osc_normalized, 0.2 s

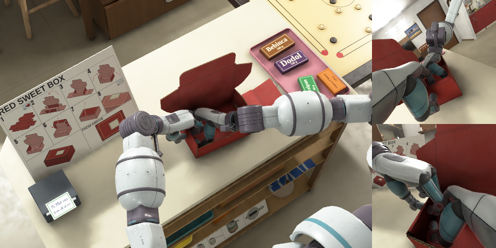R 703 144 8, 2 60 -80, 100 -3 0, 16, tips 25 32 133, 25 83 136, 9 54 93. L 704 154 48, 1 -28 -96, 0 96 -28, 0, tips 25 -43 132, 33 -68 136, 9 -57 78. Base. Camera -32 662 1627, 42 -29 -86, -55 -84 1

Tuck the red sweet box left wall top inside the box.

[0.000, 0.000, 0.000, 0.000, 0.000, 0.000, 0.71, 0.000, 0.000, 0.000, 0.000, 0.000, 0.000, 0.000, 0.000, 0.000, 0.003, 0.012, 0.005, 0.010, -0.005, 0.005, 1.00, 0.000, 0.000, 0.000, 0.000, 0.000, 0.000, 0.000, 0.000, 0.000, 0.000, 0.000, 0.000]
